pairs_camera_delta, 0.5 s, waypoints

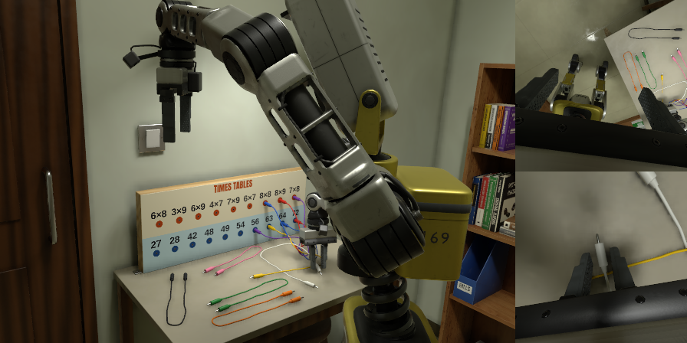R 196 302 1446, 2 100 9, -96 5 -29, 26. L -155 -79 871, -3 97 25, 9 -25 97, 110. Base. Camera 668, 3 -97 -25

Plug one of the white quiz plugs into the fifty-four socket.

R: position x=+0 y=+1 z=+0 rotation rx=+0.0 ry=-0.2 rz=+0.2 grip=-26 | L: position x=+0 y=+1 z=+0 | base forward=+0 left=+0 turn_left=+0.0
